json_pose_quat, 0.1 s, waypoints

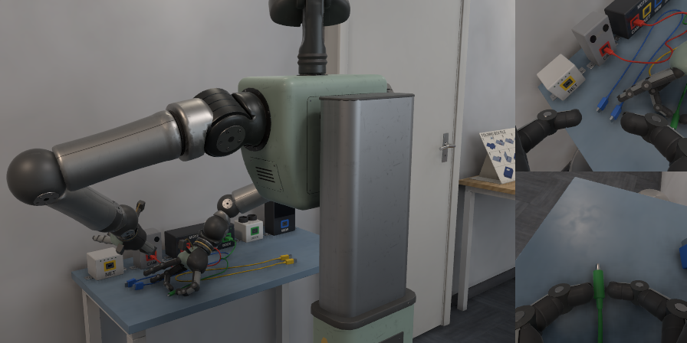R 469 158 787, -16 75 -64, 93 32 15, 11, tips 0 -16 129, 23 103 129, 0 13 131, -23 103 128. L 514 249 934, 72 -41 -56, -66 -66 -37, 36, tips 0 28 129, 23 -100 131, 0 -26 130, -23 -103 129. Base. Camera -818 795 1423, 79 -58 -20, -59 -80 -1
{"right": {"position": [0.469, 0.158, 0.787], "rotation": [0.301, -0.500, -0.755, -0.297], "gripper": 0.011, "thumb": [0.000, -0.016, 0.129], "index": [0.023, 0.103, 0.129], "middle": [0.000, 0.013, 0.131], "ring": [-0.023, 0.103, 0.128]}, "left": {"position": [0.514, 0.249, 0.934], "rotation": [0.013, 0.781, -0.413, 0.468], "gripper": 0.036, "thumb": [0.000, 0.028, 0.129], "index": [0.023, -0.100, 0.131], "middle": [0.000, -0.026, 0.130], "ring": [-0.023, -0.103, 0.129]}, "base": [0.000, 0.000, 0.000]}

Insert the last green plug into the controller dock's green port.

{"right": {"position": [0.469, 0.157, 0.786], "rotation": [0.301, -0.500, -0.756, -0.297], "gripper": 0.002, "thumb": [0.000, -0.012, 0.129], "middle": [0.000, 0.006, 0.131], "ring": [-0.023, 0.102, 0.130]}, "left": {"position": [0.513, 0.249, 0.934], "rotation": [0.010, 0.779, -0.418, 0.467], "gripper": 0.037, "index": [0.023, -0.103, 0.128], "middle": [0.000, -0.025, 0.130], "ring": [-0.023, -0.102, 0.130]}}
